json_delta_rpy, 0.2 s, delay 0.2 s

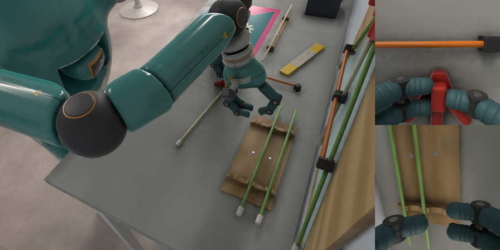R 586 71 70, 33 0 -94, -94 1 -33, 17, tips 0 -18 129, 12 16 131, -12 16 131. L 463 229 13, -1 1 -100, 99 -12 -1, 8, tips 0 14 129, 12 -11 130, -12 -11 130. Base. Camera 675 -354 535, -36 54 -76, 88 47 -9

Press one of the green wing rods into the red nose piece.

{"right": {"position": {"x": 2.4, "y": -0.8, "z": -0.1}, "rotation": {"roll": -0.2, "pitch": -0.5, "yaw": 0.2}}, "left": {"grip": 0.00}}
